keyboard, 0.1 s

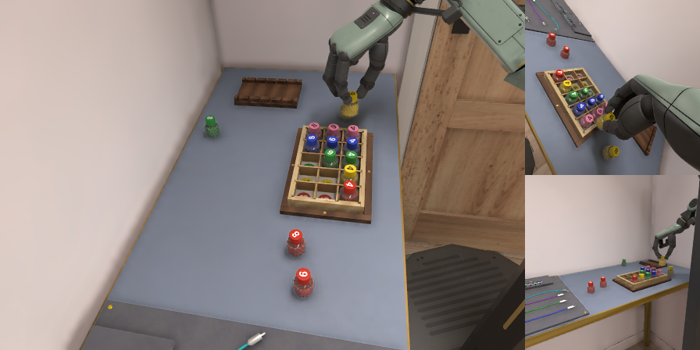R 144 454 669, -6 100 0, -96 -5 -26, 13, tips 20 39 148, 31 71 149, 8 70 150, -14 52 68. Base. Camera 574, -6 71 70, 100 8 0

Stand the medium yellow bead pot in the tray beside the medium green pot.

> a9 s21 q3 x13
